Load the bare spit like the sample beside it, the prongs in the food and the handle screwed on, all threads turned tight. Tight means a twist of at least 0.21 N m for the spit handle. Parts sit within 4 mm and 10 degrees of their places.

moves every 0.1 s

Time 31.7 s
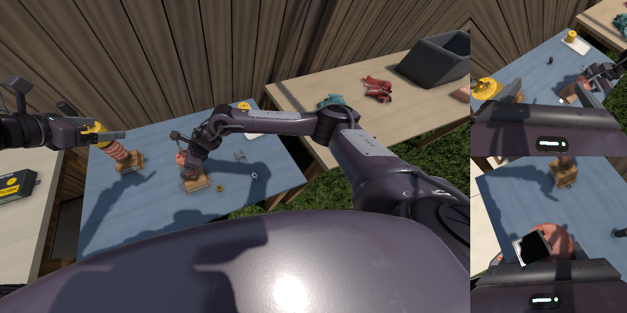C559 R446641322443582502502499600069e559578317 L405588323530569566591501459110e369561210

hold
hold
hold
hold
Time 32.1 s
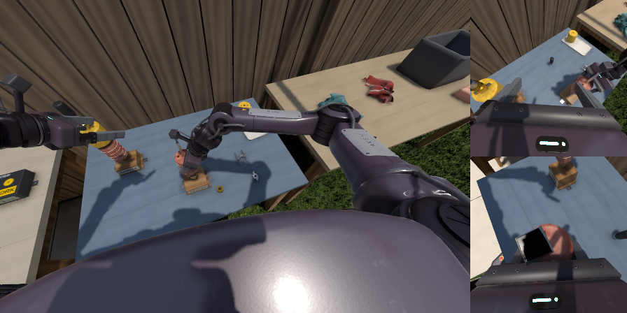C560 R446640321442582501502501600068e561577315 L406588322530569566591500459110e370561207

hold
hold
R501499500501500501500
R501497499501500503500
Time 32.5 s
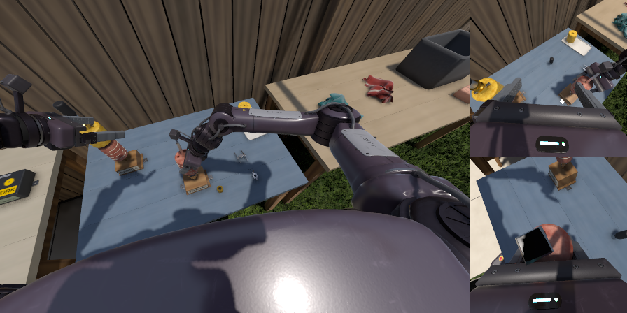C560 R446641321442581501502500600068e561577315 L406588322530569566591500459110e370561207

R500495498502500507500
R498493498502500511500
R497493497501500513500
R497494497501500513500
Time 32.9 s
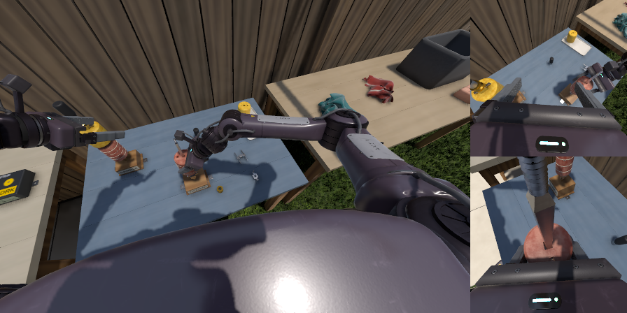C560 R445639320431573502502499600068e568581312 L406588322530569566591500459110e370561207

R499496497501500511500
R500497498500500507500
R500497498500500503500
hold
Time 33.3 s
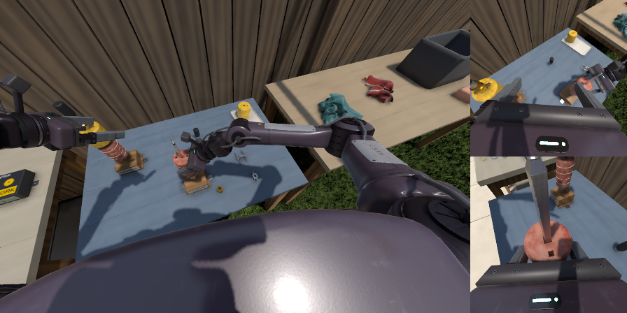C560 R444638319424565503502499600068e572584309 L406588322530569566591500459110e370561207

R501498499500500501500
hold
hold
R501500499500499500500
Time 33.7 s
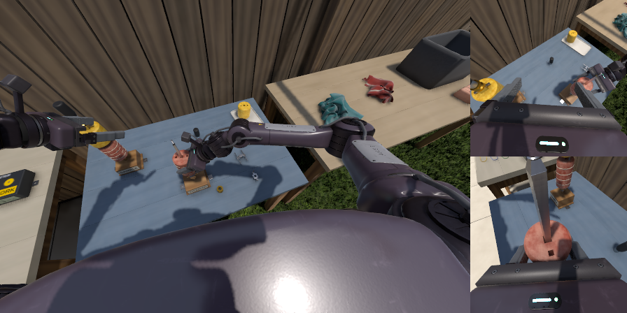C560 R444638319423564503502499600068e572584309 L406588322530569566591500459110e370561207

R502502498500497500500
R502503498500496500500
R502504499500497500500
R502504499
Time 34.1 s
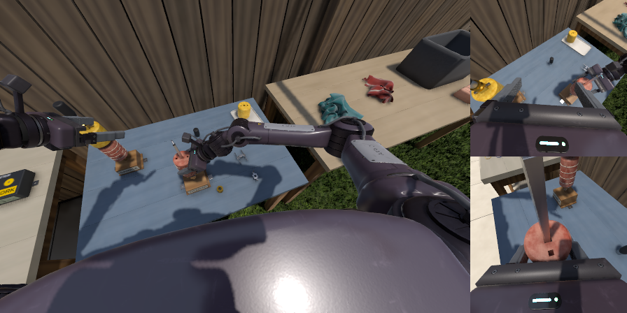C560 R444640319424564499498499600068e572584309 L406588322530569566591500459110e370561207

R502504499
R502504499
R501504499
R501504499
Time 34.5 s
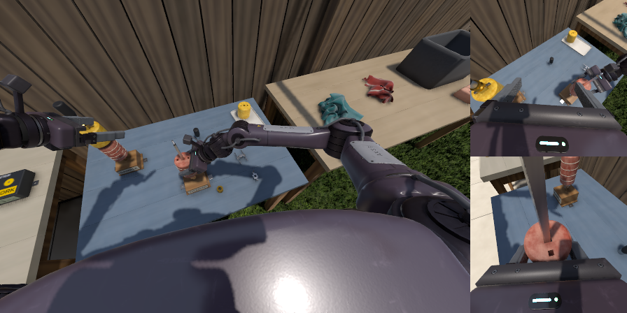C560 R444642319423564499498499600068e571585309 L406588322530569566591500459110e370561207

R502505499
R502508499
R501499500500500500500
R502497499
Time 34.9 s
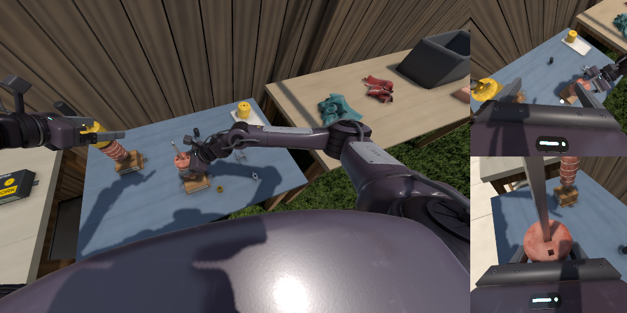C560 R444643320423564499498499600068e571585309 L406588322530569566591500459110e370561207

hold
hold
hold
hold
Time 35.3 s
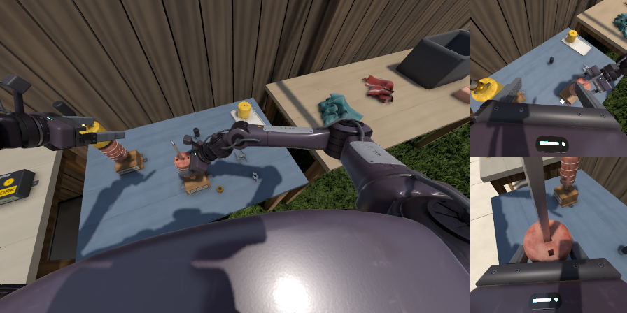C560 R444643319423564499498499600068e572585309 L406588322530569566591500459110e370561207

hold
hold
R502501499500499500500
R502503499
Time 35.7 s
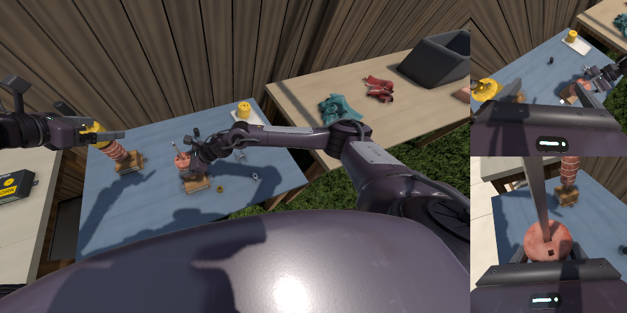C560 R444643319423564498497499600068e571585309 L406588322530569566591500459110e370561207

R502504499
R502506499
R503509499
R503511499500500498500
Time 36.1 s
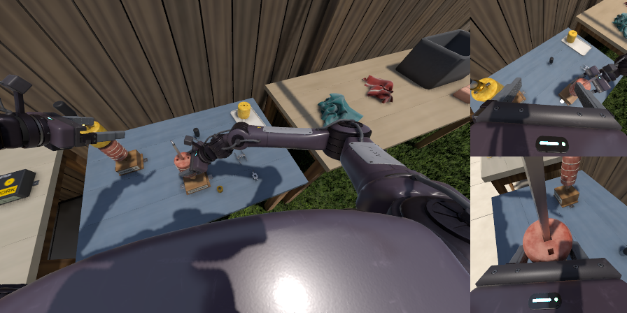C560 R444644320423563498497499600068e571585309 L406588322530569566591500459110e370561207

R502512499
R501496499500500500500
R502494499
hold
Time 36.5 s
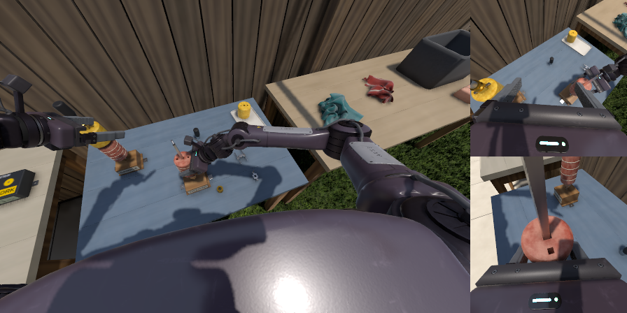C560 R444644319423564498497499600068e571585309 L406588322530569566591500459110e370561207

hold
hold
hold
R502497499500500499500
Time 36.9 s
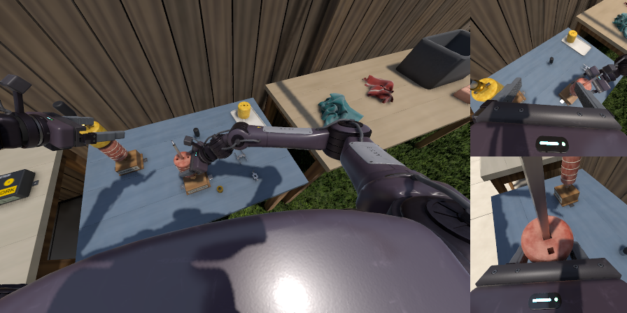C560 R444644319423564498497499600068e571585309 L406588322530569566591500459110e370561207

R502496499500499499500
R502495498500497500500
R502496498500494500500
R502498498500494500500
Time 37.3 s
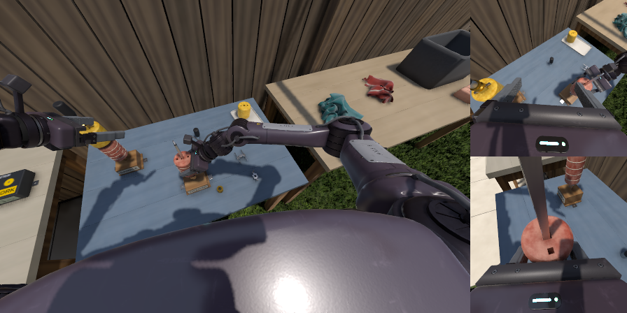C560 R445643319424565493490499600068e571584310 L406588322530569566591500459110e370561207

R502501499
R502504499501499500500
R501504499
R501504499
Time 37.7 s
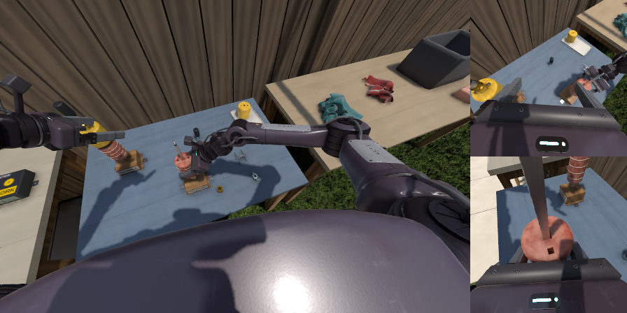C560 R445645319424565492489499599068e570584310 L406588322530569566591500459110e370561207

R501504499
R502504499
R502504499
R502504499
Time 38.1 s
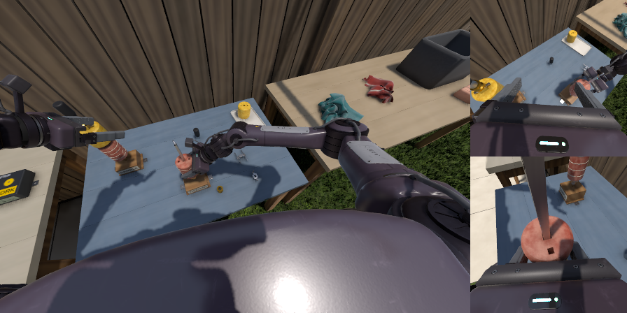C560 R445648319424565492489499599068e570585309 L406588322530569566591500459110e370561207

R501504499
R501504499
R502504499
R502504499
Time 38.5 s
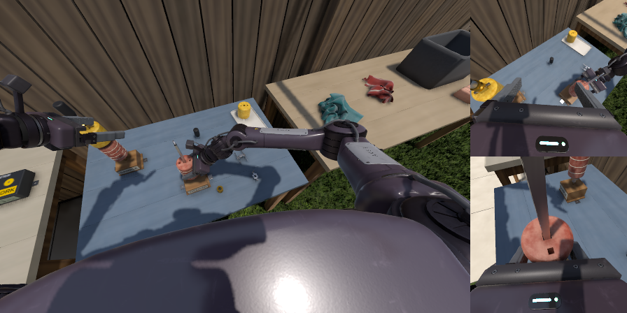C560 R445650319424565492489499599068e569586309 L406588322530569566591500459110e370561207

R501504500
R501503499
R501503499
R502504499
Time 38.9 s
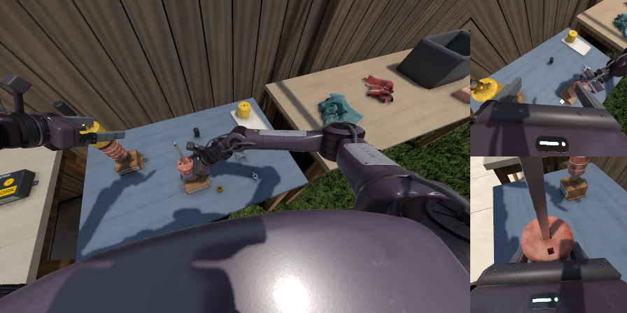C560 R445653319424565492489499599068e569587309 L406588322530569566591500459110e370561207

R502504499
R501502499
hold
hold
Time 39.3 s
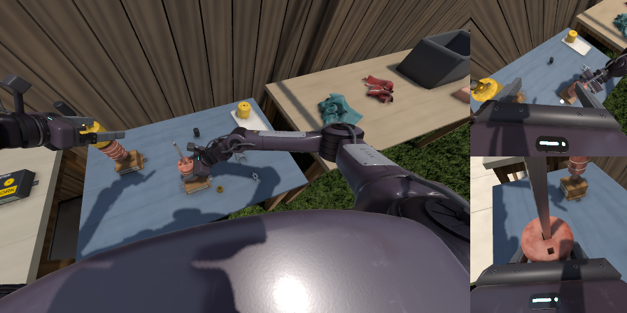C560 R445654319424565492489499599068e568587308 L406588322530569566591500459110e370561207

R501501499500500500522
hold
hold
hold
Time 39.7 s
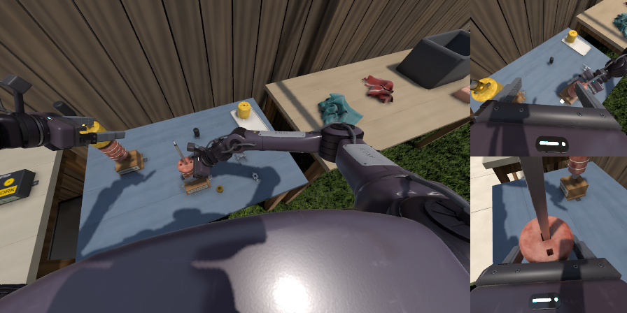C560 R445654319424565492489499599090e568588308 L406588322530569566591500459110e370561207

hold
hold
R506498500500500500503
R524493502
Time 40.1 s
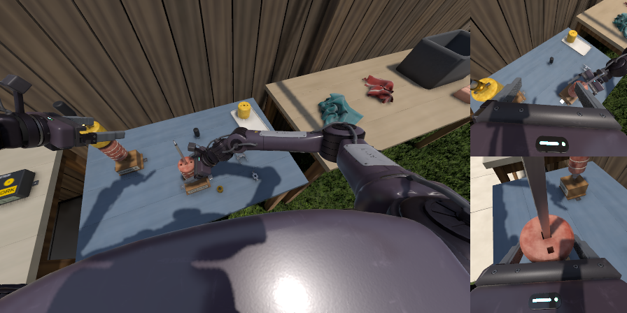C560 R447653319424565492489499599093e569587308 L406588322530569566591500459110e370561207

R541488505
R547488507500502500500
R545493508499505500497
R539502511499511499500
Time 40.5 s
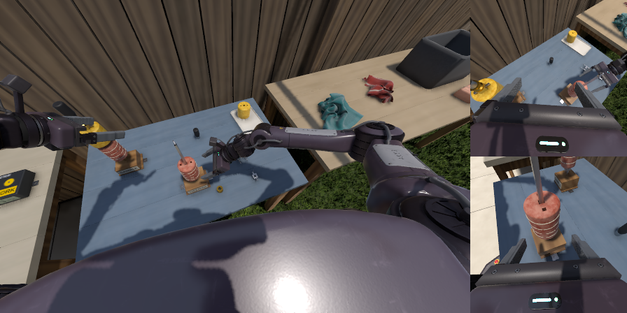C560 R466650323424565497495499600093e585582304 L406588322530569566591500459110e370561207

R533511515499517498500
R530517517499521498497
R530519518499523498500
R531518518499524498497
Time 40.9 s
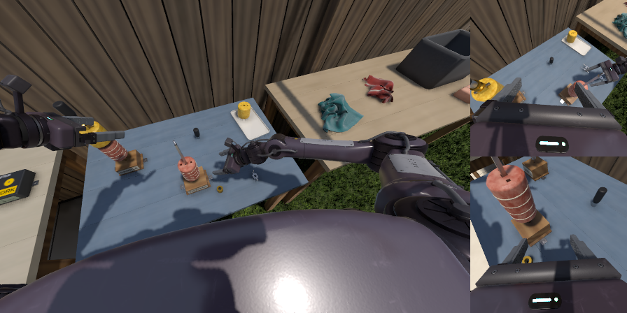C560 R479657331429568519527501596084e596584297 L406588322530569566591500459110e370561207

R532517518499524498500
R532516516498524498497
R531514515498524498500
R531512515499524498497
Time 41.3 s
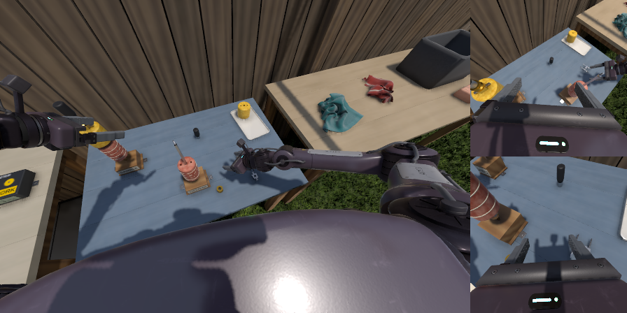C560 R493664338443571541560502580078e601586291 L406588322530569566591500459110e370561207

R532511514499524498500
R533510513499524498497
R531509512499523498500
R524506509499518498500
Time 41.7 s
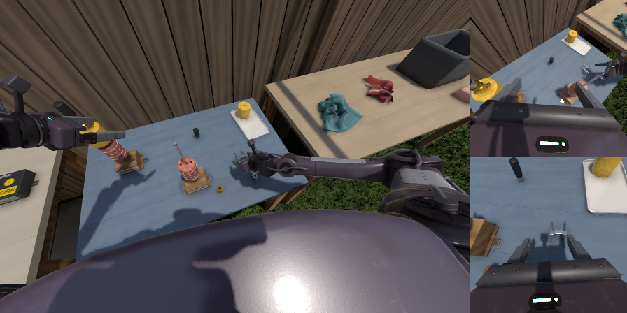C560 R506669344463573557584501554075e603587287 L406588322530569566591500459110e370561207

R517504506500512498500
R509502504500506499500
R504501501500502500500
R501500499500501500500
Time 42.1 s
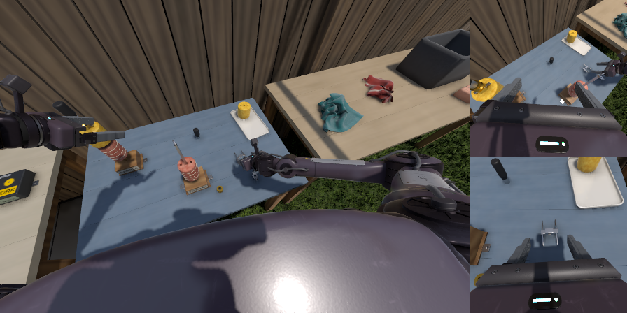C560 R510670346468574559588500547075e603588286 L406588322530569566591500459110e370561207

R501500498
hold
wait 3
R500500500
hold
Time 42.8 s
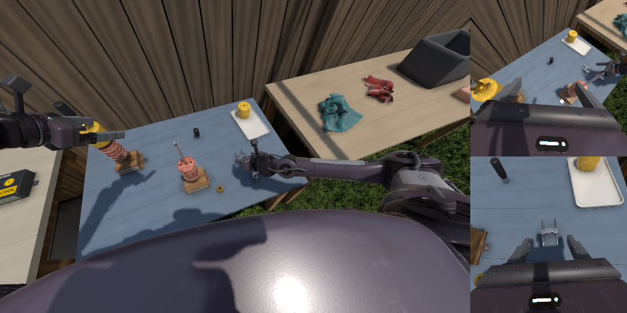C560 R510670346469574559589500546075e603588286 L406588322530569566591500459110e370561207

hold
R500501500
R496512508
R492523515501500500497
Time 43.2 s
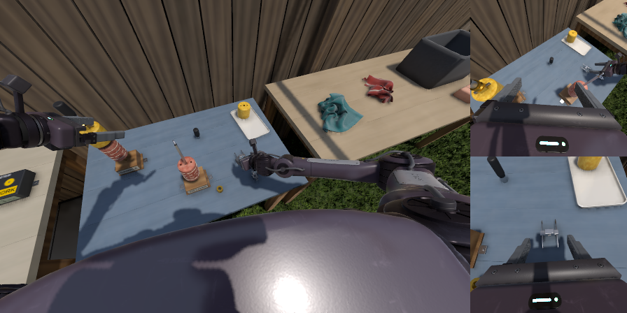C560 R508674349469574560589500546075e601590287 L406588322530569566591500459110e370561207

R491526518
R492524517
R494518513
R496511508
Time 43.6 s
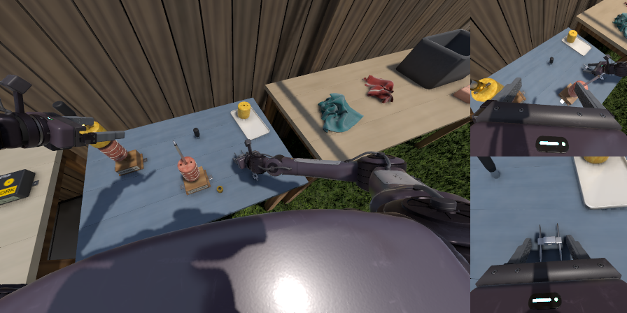C560 R505684355469574560589500546072e593596289 L406588322530569566591500459110e370561207

R499505504500500500495
hold
hold
R501499499500500500460
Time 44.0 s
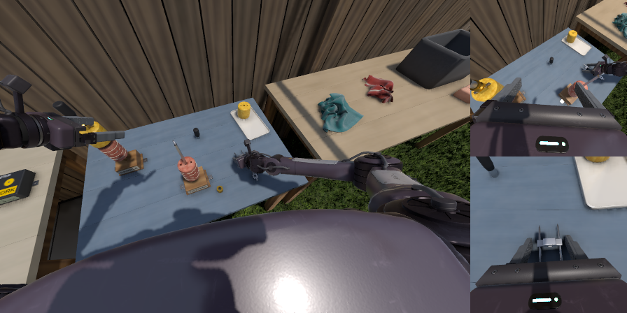C560 R504684356469574560589500547060e591596290 L406588322530569566591500459110e370561207

R501499499500500500460
R501499499500500500460
R501499499500500500490
R501499500500500500490
R501499500500500501490
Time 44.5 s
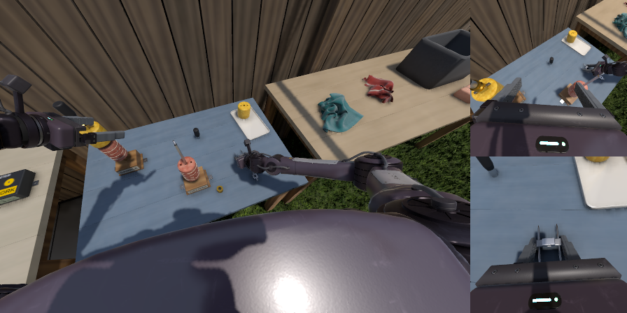C560 R504684356469574560589500547049e591596290 L406588322530569566591500459110e370561207

hold
hold
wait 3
R500481499501499500500 L505498503502501494488
R499461498 L509496508504503488478
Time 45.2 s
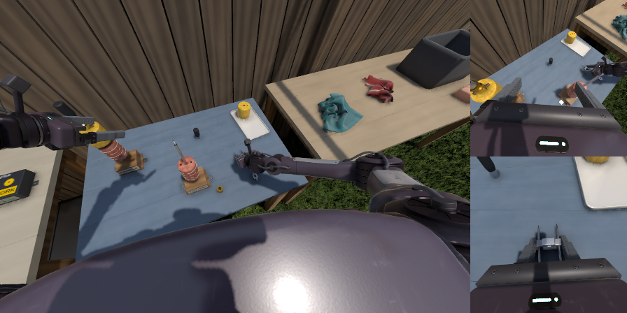C560 R504681356468573560588500547049e593595290 L406588323533567566591497458110e370562207

R493453496503497500500 L510495508505504487500
R487453494507494500500 L510495508505503487468
R481452491510492500500 L511495508505503486500
R477451489512490500500e505487506 L511495507505503486476
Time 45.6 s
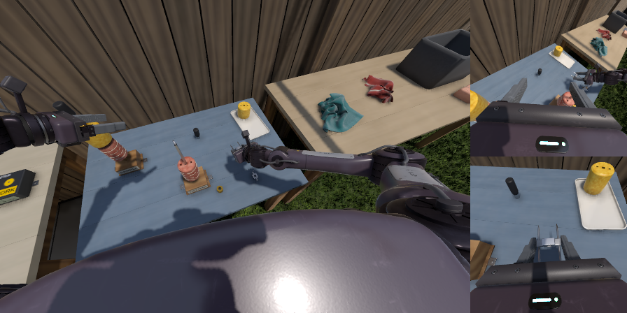C560 R499660354463568564584495554049e598589291 L411586327549554569586482453080e371565206

R475450488513489500500 L511495506505504486500
R475451488513488500500 L511496506505504487493
R475451487513488500500 L511496505505503487500
R475451487514489500500 L511495505505503486495
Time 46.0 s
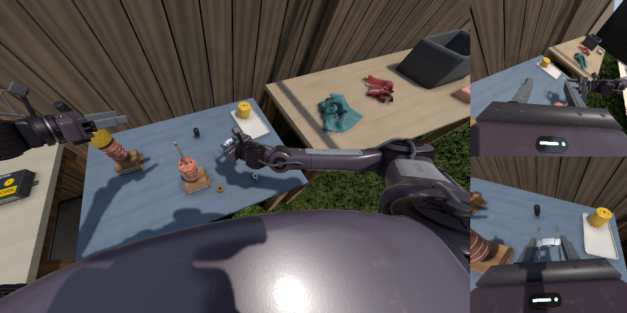C560 R487639348452555568574483566049e600584293 L415585331562537569578469446064e371567206

R474452488514489500500 L511495504505503486500
R473452489513488500500 L511496503505503487495
R470453491514487500500 L512496503505503487500e499500504
R468454493515487501500 L512496503505503486497e499501506
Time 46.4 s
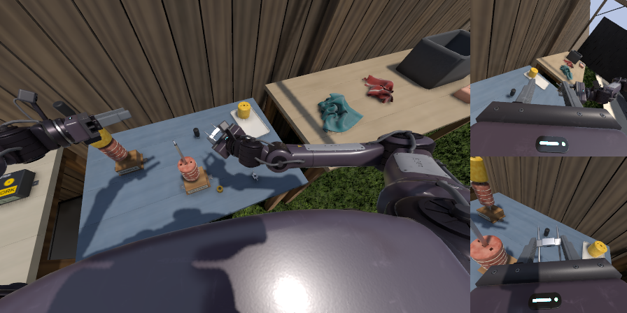C560 R475618344439541568561468573049e597581297 L420583333571518568568458440054e371568207

R467455496515487501500 L511496502505504486500e501509507
R464456497516486500500 L512496501505504486500
R463457498516486500500 L512496501505503487500
R463457499516486500500 L512496500505503487500
